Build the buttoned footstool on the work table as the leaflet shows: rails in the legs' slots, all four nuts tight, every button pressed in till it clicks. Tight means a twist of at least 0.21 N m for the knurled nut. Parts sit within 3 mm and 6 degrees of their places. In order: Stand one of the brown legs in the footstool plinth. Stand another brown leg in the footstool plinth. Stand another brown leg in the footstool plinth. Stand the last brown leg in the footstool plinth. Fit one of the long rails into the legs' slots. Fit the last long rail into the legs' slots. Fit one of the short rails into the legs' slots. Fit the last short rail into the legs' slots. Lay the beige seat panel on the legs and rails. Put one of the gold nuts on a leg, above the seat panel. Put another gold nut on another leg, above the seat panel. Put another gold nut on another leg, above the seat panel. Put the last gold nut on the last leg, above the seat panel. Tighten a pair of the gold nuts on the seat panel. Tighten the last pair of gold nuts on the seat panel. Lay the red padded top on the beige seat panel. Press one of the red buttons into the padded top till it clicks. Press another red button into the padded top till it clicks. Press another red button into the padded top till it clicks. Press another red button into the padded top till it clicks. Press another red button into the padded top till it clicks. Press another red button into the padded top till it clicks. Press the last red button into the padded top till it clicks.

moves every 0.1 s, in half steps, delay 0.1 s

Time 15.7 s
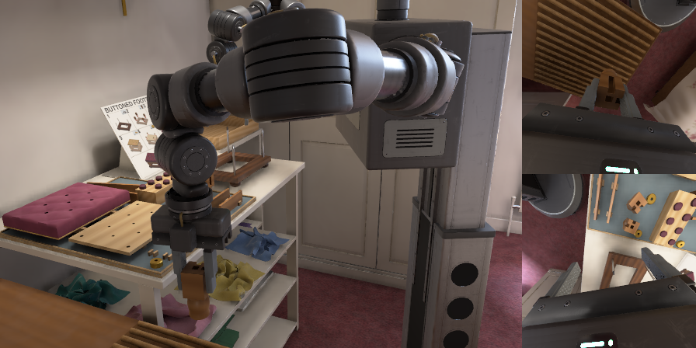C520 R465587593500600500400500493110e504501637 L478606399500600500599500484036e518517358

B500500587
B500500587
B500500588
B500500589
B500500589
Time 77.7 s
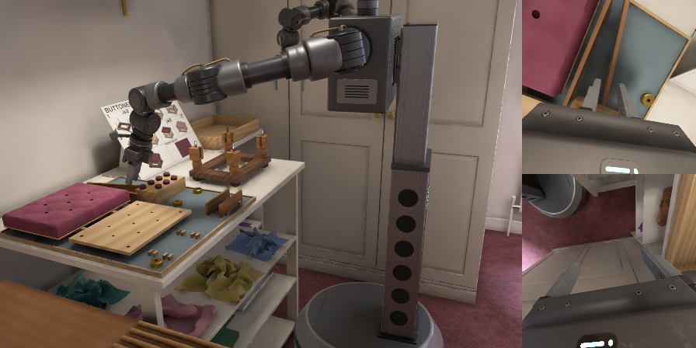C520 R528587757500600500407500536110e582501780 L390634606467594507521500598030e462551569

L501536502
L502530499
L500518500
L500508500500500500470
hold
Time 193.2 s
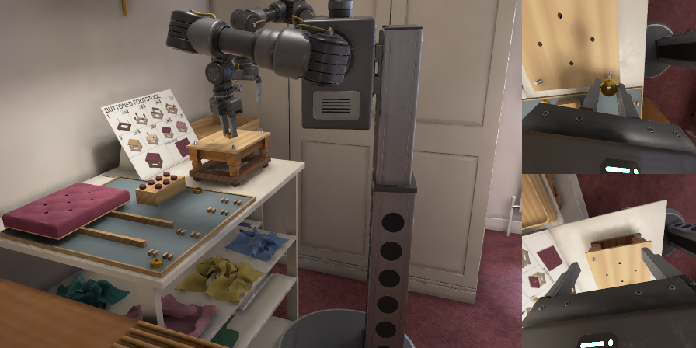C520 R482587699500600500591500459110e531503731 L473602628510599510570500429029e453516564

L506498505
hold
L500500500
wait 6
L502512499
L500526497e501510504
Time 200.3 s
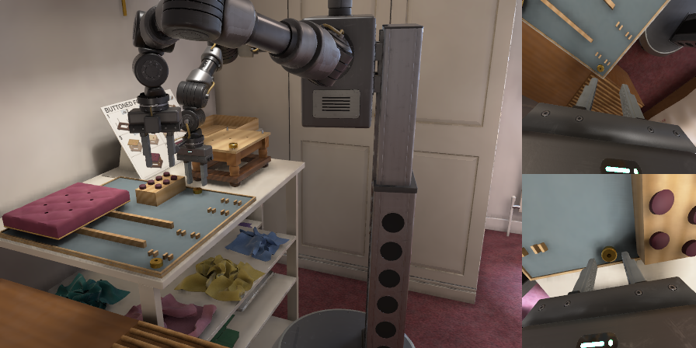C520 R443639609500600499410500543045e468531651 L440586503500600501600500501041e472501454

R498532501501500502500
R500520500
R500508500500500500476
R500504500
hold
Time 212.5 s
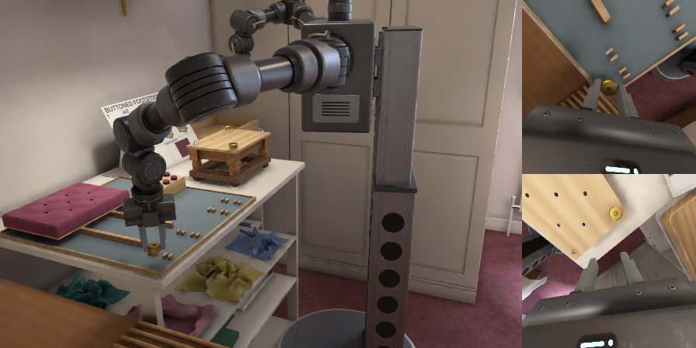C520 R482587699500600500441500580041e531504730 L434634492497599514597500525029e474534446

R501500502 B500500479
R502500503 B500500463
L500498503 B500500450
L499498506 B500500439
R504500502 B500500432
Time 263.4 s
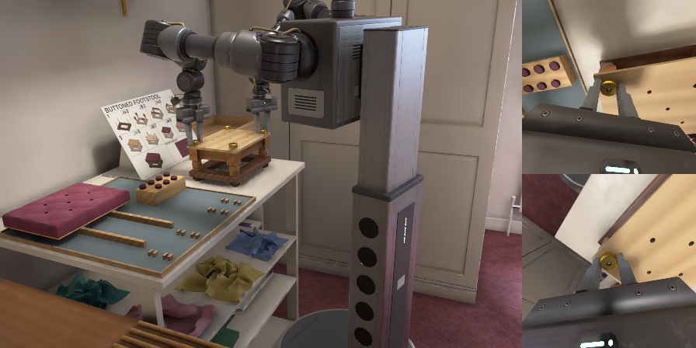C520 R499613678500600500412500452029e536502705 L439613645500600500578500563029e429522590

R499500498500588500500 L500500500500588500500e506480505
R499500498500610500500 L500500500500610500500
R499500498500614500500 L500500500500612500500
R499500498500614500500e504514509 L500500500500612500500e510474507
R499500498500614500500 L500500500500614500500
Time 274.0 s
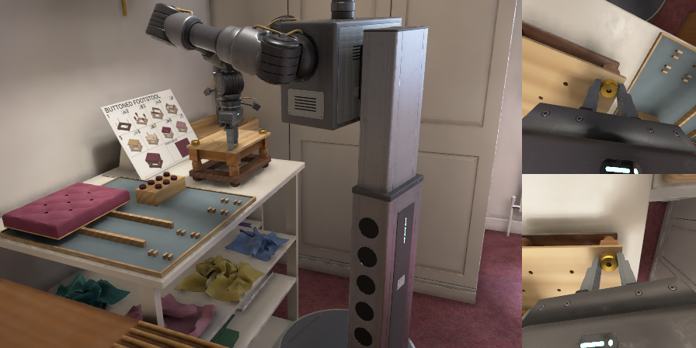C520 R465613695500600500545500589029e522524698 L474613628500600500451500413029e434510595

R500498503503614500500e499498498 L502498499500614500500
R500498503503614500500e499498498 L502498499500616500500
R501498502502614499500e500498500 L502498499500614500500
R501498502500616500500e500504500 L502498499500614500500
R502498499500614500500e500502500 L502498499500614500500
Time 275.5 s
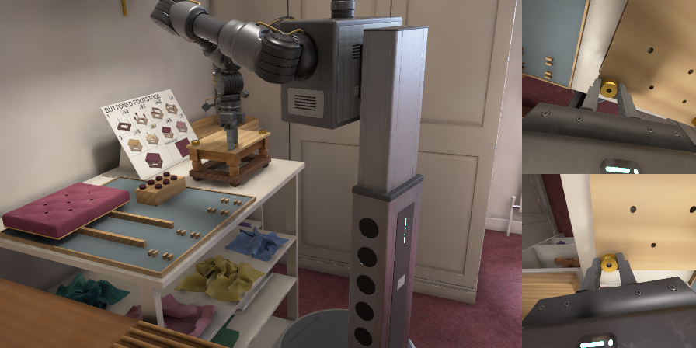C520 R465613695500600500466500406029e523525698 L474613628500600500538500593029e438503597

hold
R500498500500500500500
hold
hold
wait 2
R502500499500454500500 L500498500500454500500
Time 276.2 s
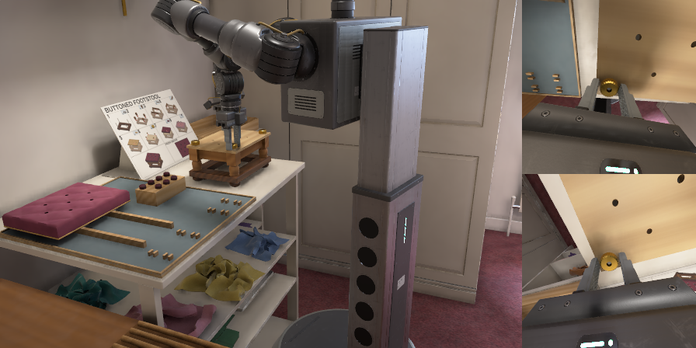C520 R464613696500600500449500414036e523525698 L474613628500600500556500583036e439503597

R502500499500408500500 L500498500500408500500
R500500500500388500500e497472492 L500500500500388500500e496506498
R500500500500388500500 L500500500500386500500
R500498500500386500500 L500500500500386500500
R500498500500386500500 L500500500500386500500
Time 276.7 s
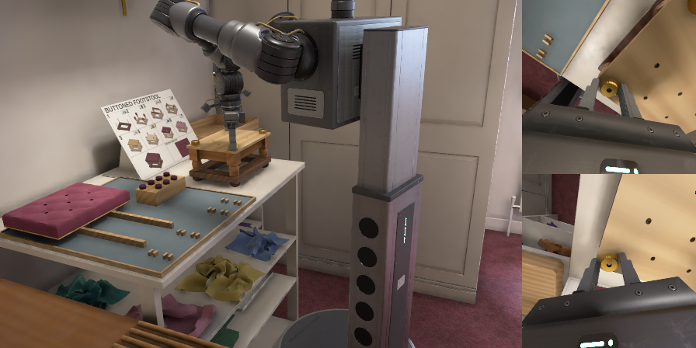C520 R465613696500600500520500402036e522521697 L474613628500600500485500599036e438504597

R500500500500386500500 L500500500500386500500e497508500
R500500500500388500500e500490497 L500500500500386500500
R500498500498388501500 L502500499500388500500
R501500502498386501500e501498502 L503500500500386500500
R501498502500386500500e502500503 L501498502500388500500
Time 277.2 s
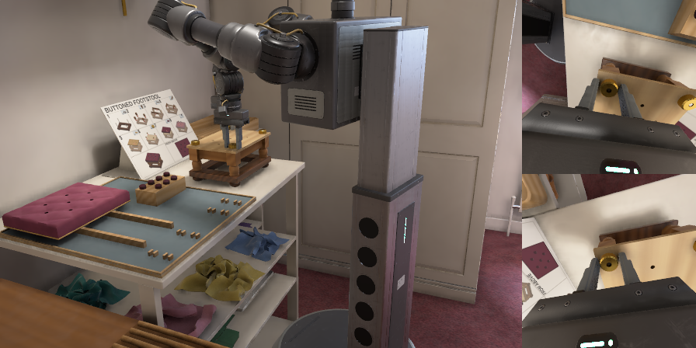C520 R464613696500600500597500477036e521516695 L474613628501600500404500528036e436508595

R502500499500386500500e498508501 L498500501500386500500
R500500500500386500500e500502500 L499500498498386501500
R500500500500386500500e499500498 L500500500498386501500
R500500500500386500500e500500500 L500500500500386500500
R500500500500386500500e501502502 L500500500500386500500
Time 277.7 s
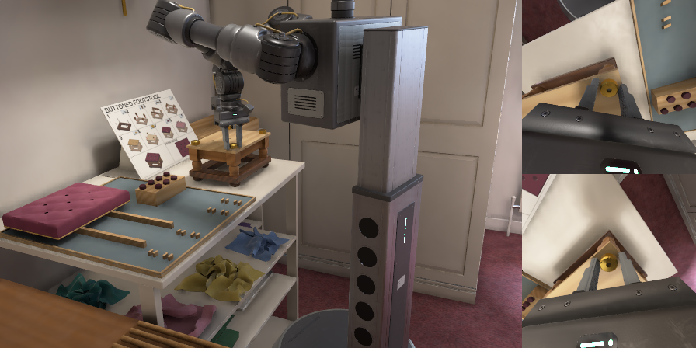C520 R465613696500600500569500573036e521517695 L474613628500600500428500431036e434510595

R500500500498388501500 L502500499500386500500
R500500500498386501500e499496498 L502500499500386500500
R500498500500386500500e501502502 L500500500500386500500
R502500499500386500500e501502502 L501500502500386500500
R500500500500386500500e501502502 L500500500498386501500
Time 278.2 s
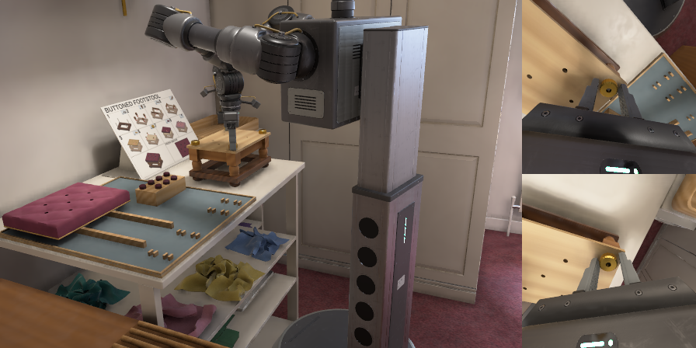C520 R464613695500600500472500596036e521516695 L474613628500600500523500403036e433513594

R500498500500386500500e501500502 L499500498498386501500
R500500500500388500500e499498498 L502500499500388500500
R500500500500386500500e499498498 L502500499500386500500
R500500500500386500500 L500500500500386500500
R500500500500394500500 L500500500500394500500e495504496
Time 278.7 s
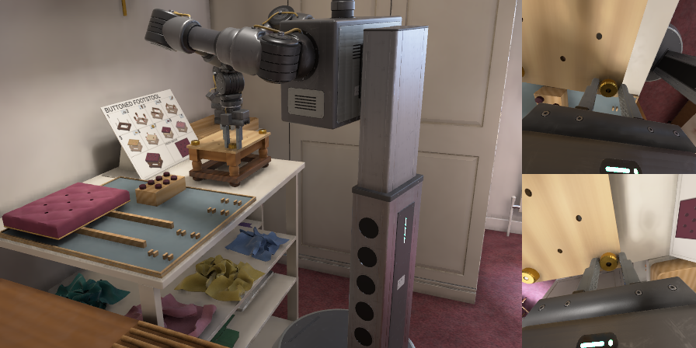C520 R464613696500600500403500524036e521515695 L474613628500600500596500471036e432516594

R502500499500434500500 L500500500500434500500
R502498499499476498500 L500498500500476500500
hold
R500500500500500500488 L500500500500500500487
hold
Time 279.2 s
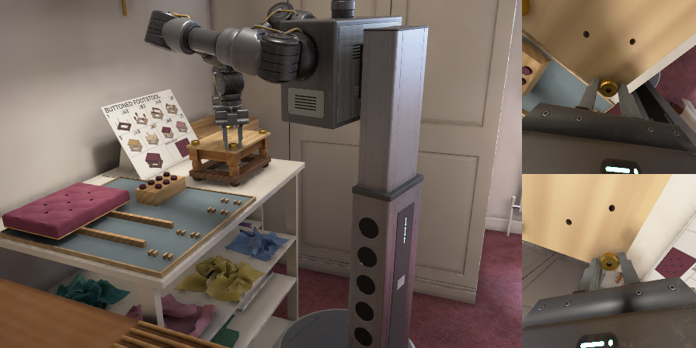C520 R465613696500600500401500484036e521513693 L474613628500600500599500511036e432516594

hold
hold
hold
R500500500500502500492
R500500500500508500500 L502498499500508500492
R500500500500546500500 L502498499500546500500
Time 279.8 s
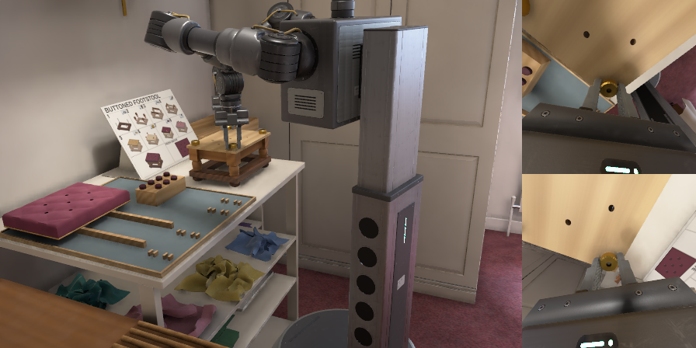C520 R464613696500600500401500484029e521513693 L474613628500600500599500511029e432516594

R500500500500588500500 L502498499500588500500
R500500500500610500500 L502498499500610500500e504488502
R500500500500614500500 L502498499500614500500
R500500500500614500500 L502498499500614500500
R500498500500614500500 L502498499500616500500e504488502
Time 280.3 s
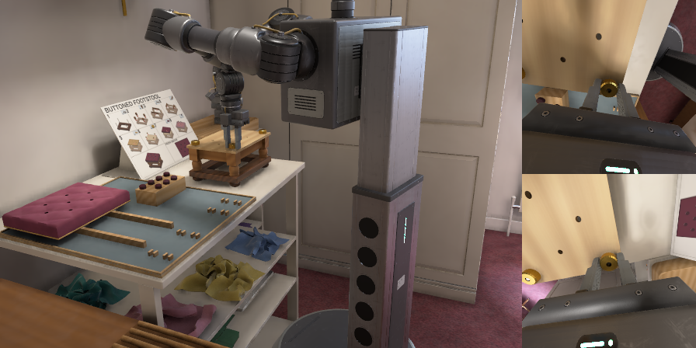C520 R465613696500600500423500563029e522520697 L474613628500600500574500433029e433514594

R500498500501612502500 L502498499500614500500
R500498500501614502500 L502498499500612500500
R500498500500614500500e500512500 L500498500500614500500e504486502
R500498500500612500500e499500498 L500498500500614500500
R498498501500614500500e499496498 L500498500500614500500
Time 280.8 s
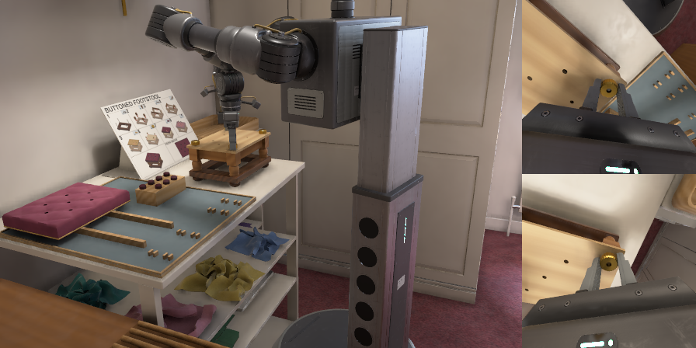C520 R465613695500600500515500599029e523524698 L474613628500600500479500402029e434511595

R498498501502614499500e499498498 L500498500500612500500
R498498501502612499500e499496498 L500498500500612500500
R500498503502614499500e500498500 L500498500500614500500
R500498503502614499500e500496500 L500498500500614500500
R500498503502614499500e500496500 L501498502500614500500
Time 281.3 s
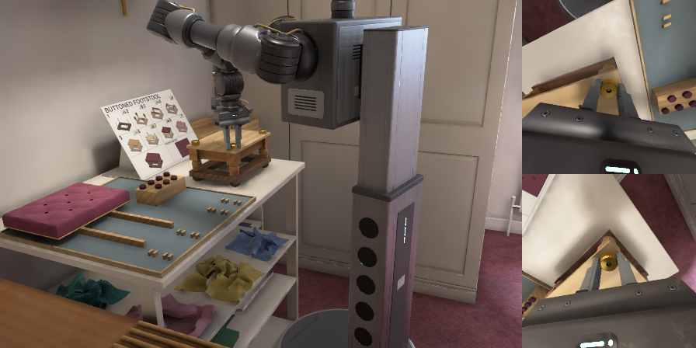C520 R465613695500600500588500547029e522524698 L474613628500600500409500458029e435509595

R501498502502614499500e499496498 L501498502500614500500
R501498502502614499500 L503498500500614500500
R501498502502614499500e499500498 L503498500500614500500
R501498502500614500500e500496500 L503498500500614500500
R501498502500614500500e500496500 L503498500500614500500
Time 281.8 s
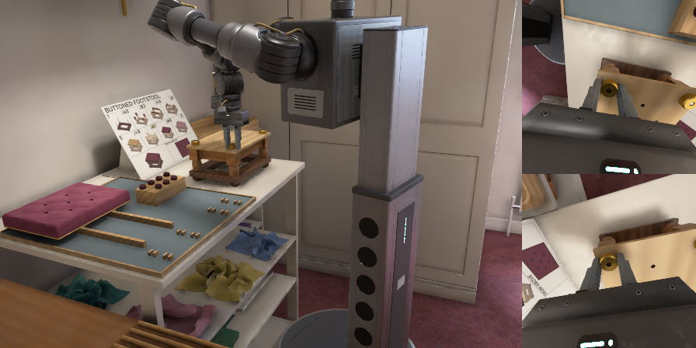C520 R464613695500600500585500447029e522525698 L474613628500600500418500557029e436507596

R501498502502612499500e498498497 L503498500500612500500
R501498502502612499500e500500500 L503498500500614500500
R501498502500614500500e501498502 L503498500500614500500
R501498502500614500500e501500502 L503498500500614500500
R501498502500606500515e501500502 L503498500500608500515
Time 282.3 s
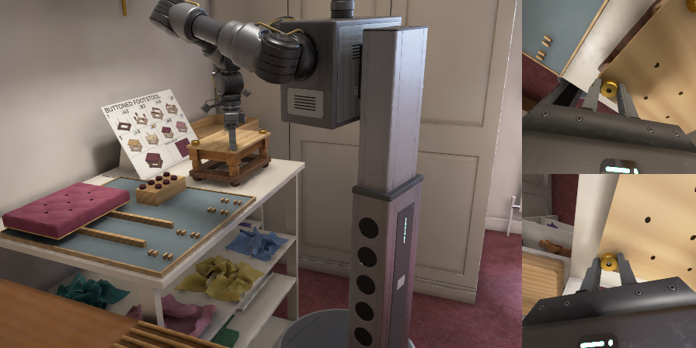C520 R464613695500600500487500401029e522524698 L474613628500600500518500598029e438504597

R501498502500568500507 L502496499500570500507
R501498502500526500500
R502498499 L502498499
hold
hold
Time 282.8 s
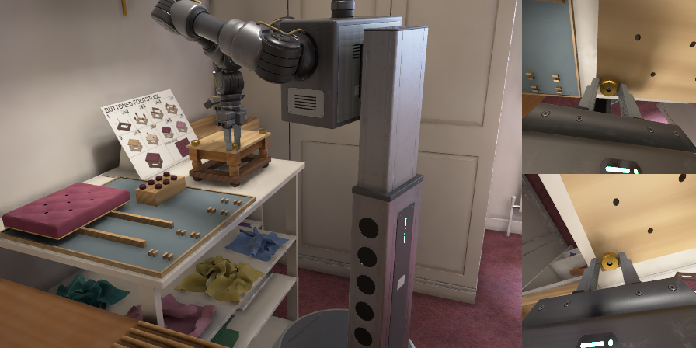C520 R465613696500600500448500414036e523525698 L474613628500600500556500583036e439503597

hold
R500500500500454500500e499480496 L500500500500454500500
R500500500500408500500 L500498500500408500500
R502498499500388500500 L502498499500388500500e496506498
R502498499500386500500 L500500500500386500500
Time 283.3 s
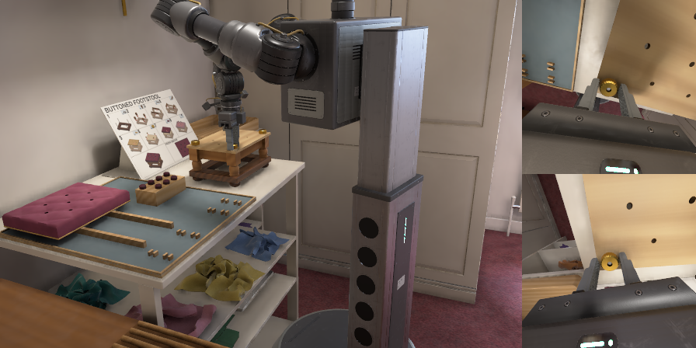C520 R464613696500600500489500401036e522520697 L474613628500600500516500599036e438504597

R500500500500386500500 L500502500500386500500
R500500500500386500500 L500500500500386500500e496508498
R500500500500388500500e500490497 L500498500500388500500
R500498500500388500500e502502503 L500500500500388500500
R501500502500386500500 L500500500500386500500
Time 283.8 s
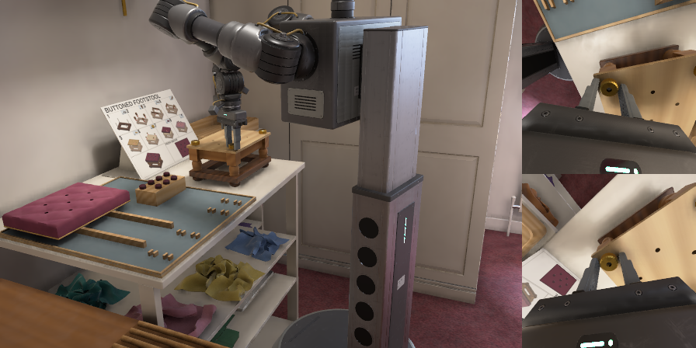C520 R464613695500600500580500440036e521517695 L474613628500600500423500564036e437506596

R500500500500386500500e500500500 L500500500500386500500
R500500500500386500500e501502502 L500500500500386500500
R500500500498388501500e503502505 L500500500500386500500
R500498500498388501500e501500502 L500500500500386500500
R501500502500386500500e500500500 L502500499500386500500
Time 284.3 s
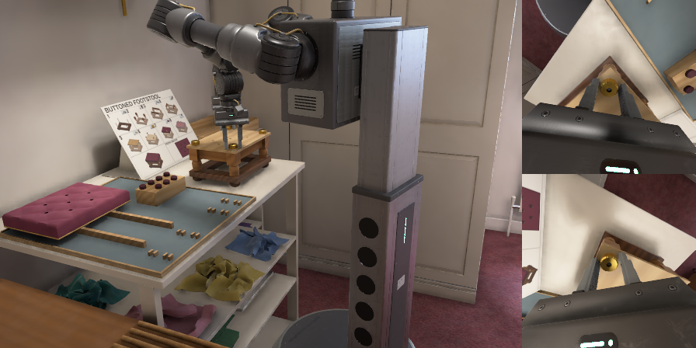C520 R464613696500600500592500538036e522517695 L474613628500600500406500466036e435509595

R500500500500386500500e499500498 L502500499498386501500
R500498500500386500500e501500502 L500498500498386501500
R500500500500386500500e499498498 L500500500500386500500
R500500500500386500500e499498498 L500500500500386500500
R502500499500386500500e501500502 L500500500500388500500
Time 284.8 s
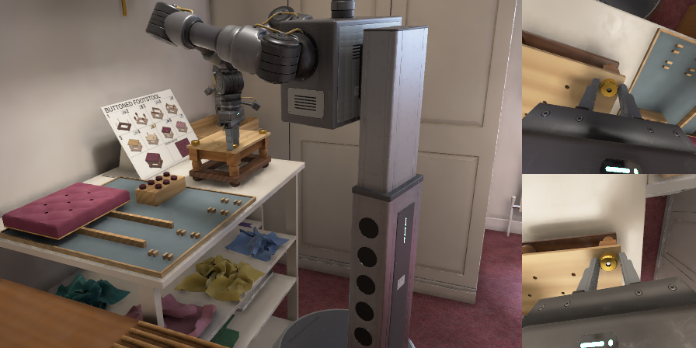C520 R464613696500600500513500599036e521516695 L474613628500600500482500402036e434512594

R500500500500386500500e502502503 L500500500500386500500
R500500500500386500500e501502502 L502500499500386500500
R500498500500386500500e500500500 L502500499498386501500
R502498499500386500500e500498500 L500500500498386501500
R500500500498388501500e500498500 L500500500500388500500
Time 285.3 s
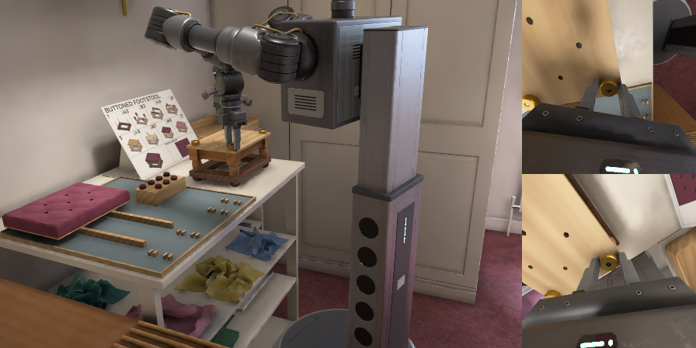C520 R464613696500600501421500561036e522516695 L474613628500600500576500435036e433514594

R500500500497386500500 L500500500500386500500
R500500500500394500500 L500500500500394500500
R502498499500434500500 L500498500500434500500
R502498499500474500500 L502500499500474500500
R500500500 L502500499
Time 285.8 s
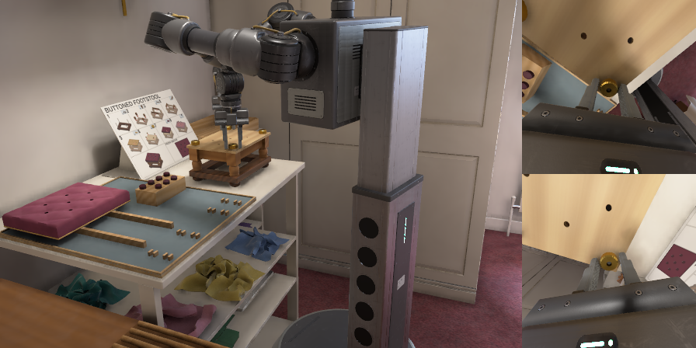C520 R465613696500600500401500485036e521513694 L474613628500600500599500511036e432517594

R500502500500500500487 L500500500500500500488
hold
hold
hold
hold
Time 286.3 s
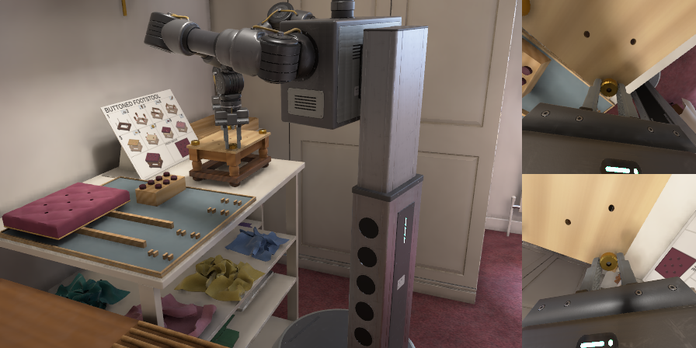C520 R464613696500600500401500484029e521513694 L474613628500600500599500511029e432517594

L502500499500500500493
R502498499500508500492 L502500499500508500500
R500498500500548500500 L502500499500548500504e505490504
R500498500500588500500 L502500499500588500500
R500498500500610500500 L502500499500610500500
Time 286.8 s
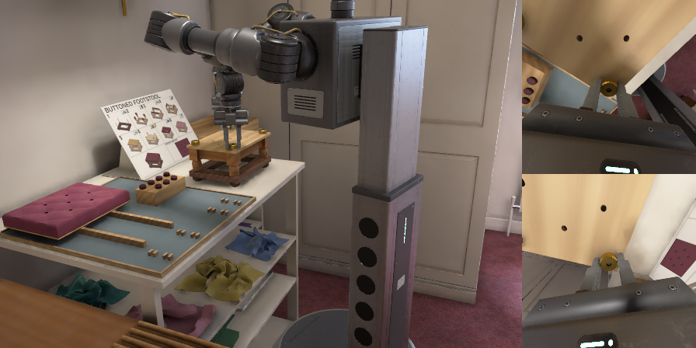C520 R464613696500600500401500517029e521515695 L474613628500600500598500478029e432515594

R500498500500612500500 L502500499500612500500e504490502
R500498500500612500500 L502500499500614500500
R500498500500614500500 L502500499500614500500
R500498500500614500500 L502500499500612500500e504488502
R500498500500614500500 L502500499500612500500
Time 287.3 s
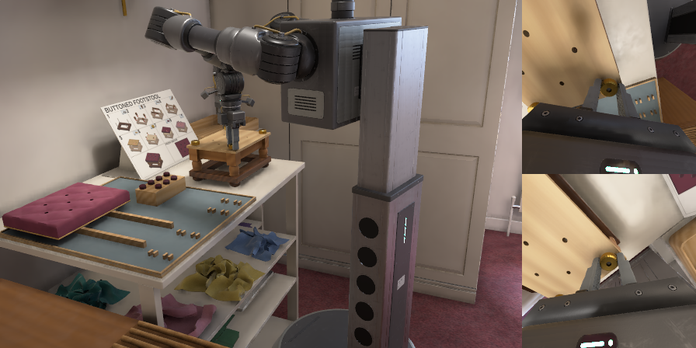C520 R465613696500600500464500593029e523522698 L474613628500600500532500405029e433513594

R498498501500614500500e500514503 L502498499500614500500
R498498501502612499500e498498497 L502498499500614500500
R498498501502614499500e499494498 L502498499500616500500
R498498501503614500500e500500500 L502498499500614500500
R498498501503614500500e500498500 L502498499500614500500
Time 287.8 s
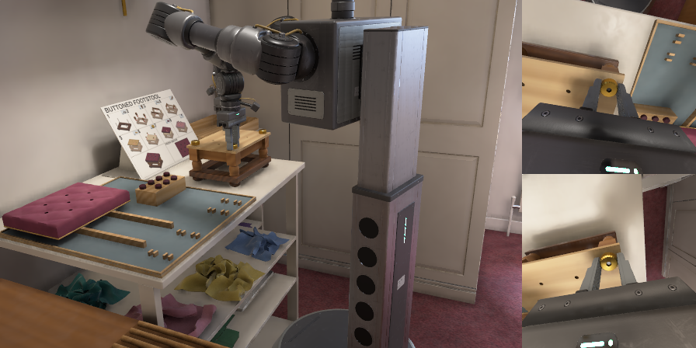C520 R465613695500600500554500584029e522524698 L474613628500600500442500419029e434511595

R500498503503614500500e500498500 L502498499500614500500
R500498503502614499500e499496498 L502498499500614500500
R500498503500614500500e499498498 L502498499500614500500
R500498503502612499500e499496498 L502498499500612500500
R500498503502614499500e499496498 L502498499500614500500
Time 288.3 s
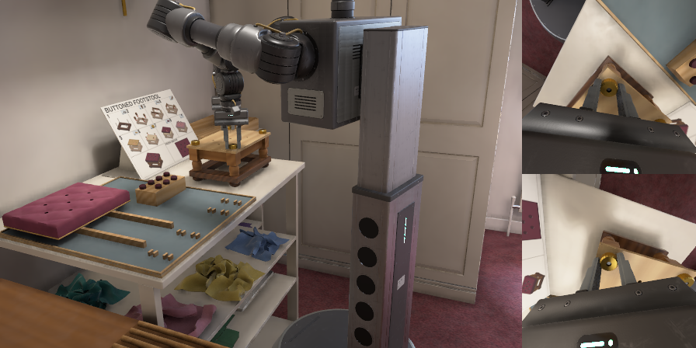C520 R464613695500600499599500485029e522524698 L474613628500600500402500519029e435508595

R501498502502614499500e499500498 L502498499500614500500
R501498502502612499500e499500498 L502498499500614500500
R501498502502614499500e499496498 L502498499500614500500
R501496502502614499500e498498497 L502498499500614500500
R501496502502614499500e500498500 L502498499500614500500
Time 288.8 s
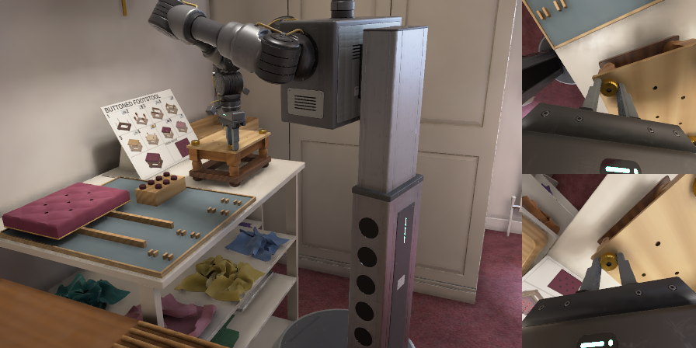C520 R464613695500600500538500407029e522524698 L474613628500600500467500594029e437505596

R501496502500614500500e501500502 L502498499500614500500
R501496502500614500500e502498503 L502498499500614500500
R501496502500604500515e501500502 L502498499500606500514
R503496500500566500507 L502498499500568500507
R503496500500526500500
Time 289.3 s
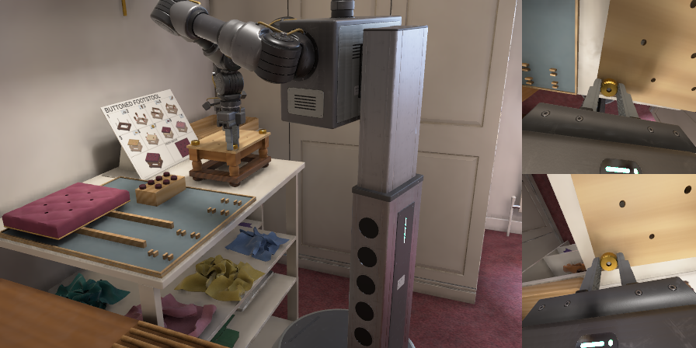C520 R464613696500600500450500413037e523525698 L474613628500600500554500584033e439503597

hold
hold
R499502498
hold
hold
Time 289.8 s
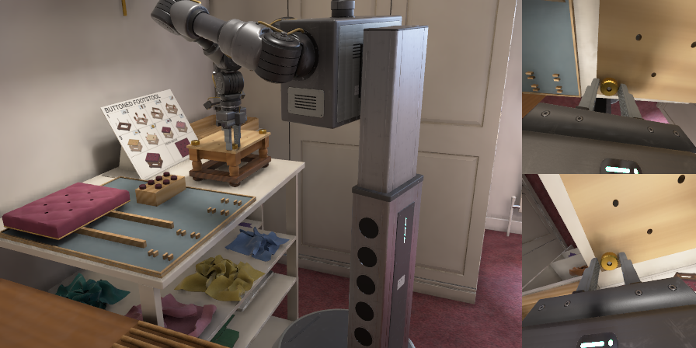C520 R464613696500600499449499414036e523525698 L474613628500600500555500583036e439503597

hold
R500498500500454500500 L500498500500454500500
R500500500500408500500e497474492 L500500500500408500500e498504497
R499500498500390500500 L500500500500390500500
R502498499500386500500 L500500500500386500500
R500498500501386502500 L500498500500386500500
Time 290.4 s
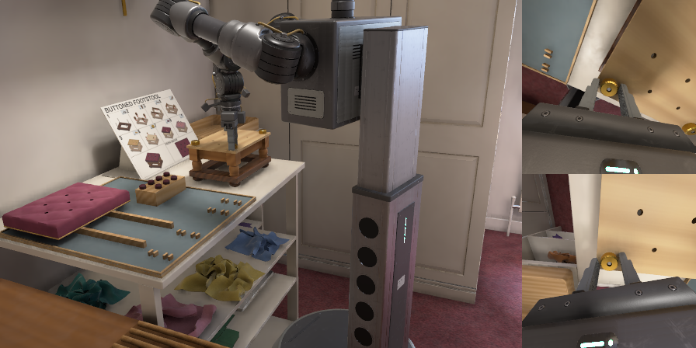C520 R464613695500600500509500400036e522520696 L474613628501600500496500600036e437505596

R501500502500386500500 L500500500500386500500e496508498
R500500500500388500500e497484492 L500500500500388500500
R500498500500386500500e498496497 L500500500498386501500
R500498500500386500500e501502502 L500500500498386501500
R500500500498386501500e501500502 L503500500500386500500
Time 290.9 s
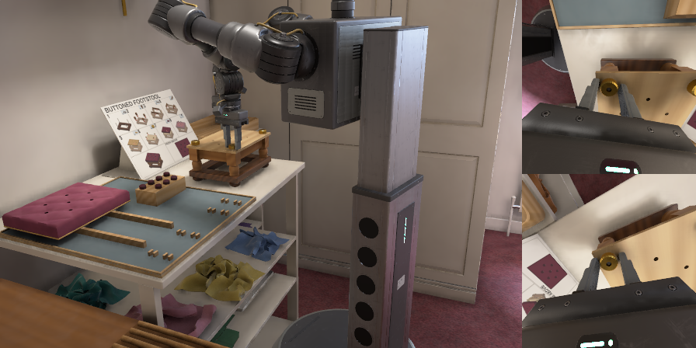C520 R464613695500600500586500449036e521517695 L474613628500600500417500556036e436506596

R500500500498388501500e500498500 L502500499501388502500
R500498500500388500500e499496498 L500500500501386502500
R500500500500386500500e500500500 L500500500500386500500
R501500502500386500500e501502502 L500500500500386500500
R501500502500386500500e502504503 L500500500500386500500
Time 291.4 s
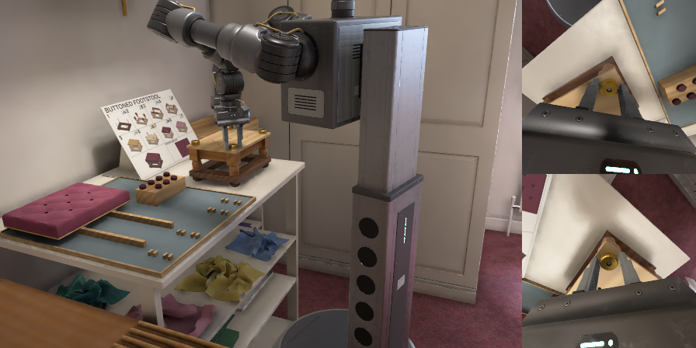C520 R464613695500600500588500548036e521516695 L474613628500600500410500456036e435509595

R500500500500388500500 L500498500500388500500
R500500500500386500500e499498498 L500498500500386500500
R502498499500386500500e502502503 L502500499500386500500
R502500499498388501500e503500505 L499502498500388500500
R500500500498388501500e502500503 L500500500500388500500
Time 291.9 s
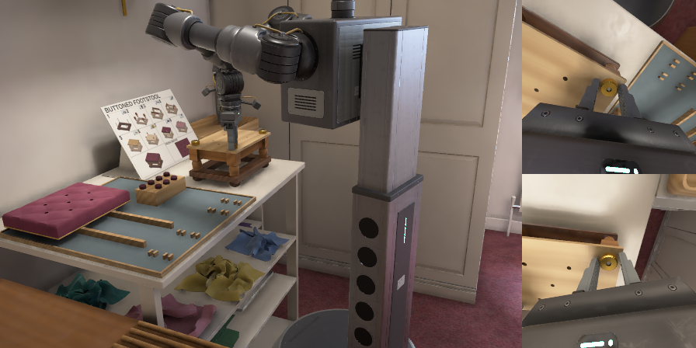C520 R465613695500600500492500600036e522516695 L474613628500600500503500400036e433512594

R498500501500386500500e500502500 L501498502500386500500
R500500500500388500500e499500498 L500500500500386500500
R500500500500386500500e500500500 L500500500499386498500
R500500500500386500500 L502500499499388498500
R502500499500386500500 L502500499500386500500
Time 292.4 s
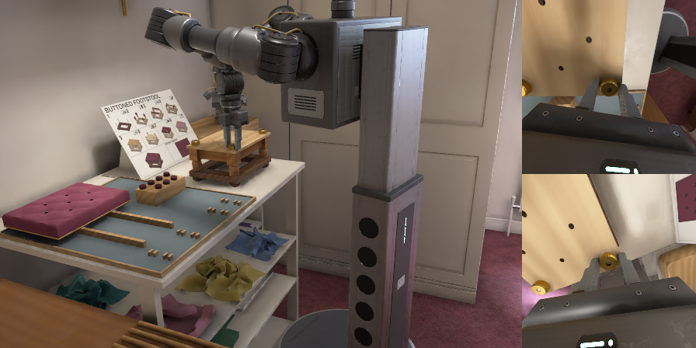C520 R464613696500600500415500553036e522516695 L474613628500600500582500443036e433514594

R500498500500394500500 L500500500500394500500e500506500
R502498499500432500500 L500500500500432500500
L500500500500474500500
R500500500
R500500500500500500487 L500500500500500500488
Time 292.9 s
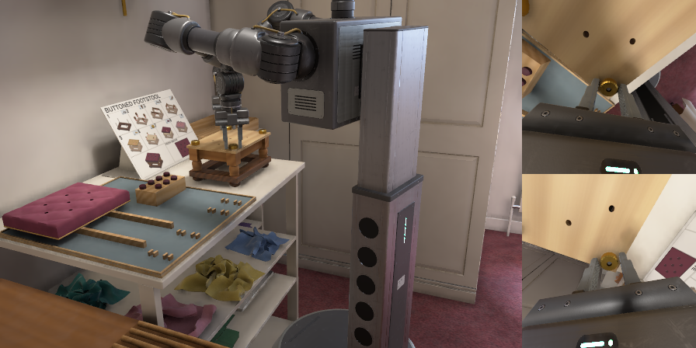C520 R465613696500600500401500484036e521512693 L474613628500600500599500511036e432516594

R500500500
hold
hold
hold
L502498499500502500492
R502500499500508500493 L502498499500508500500
